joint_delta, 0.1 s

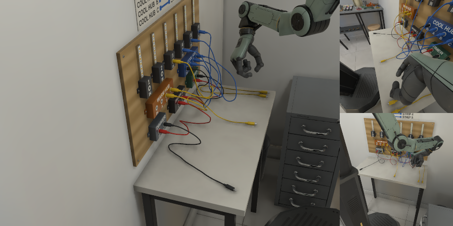R joints 23 21 66 22 -113 -80, 454 -104 127, -53 -9 -84, 27 92 -27, 7, tips 22 37 128, 24 75 131, 8 52 89, -14 48 80. Torso joints 801. Base. Camera -223 1052 780, 61 -59 -53, -72 -69 -6

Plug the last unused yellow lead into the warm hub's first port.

R522554387501502368500t499499500i500500500m500500499r500500499 B500500500
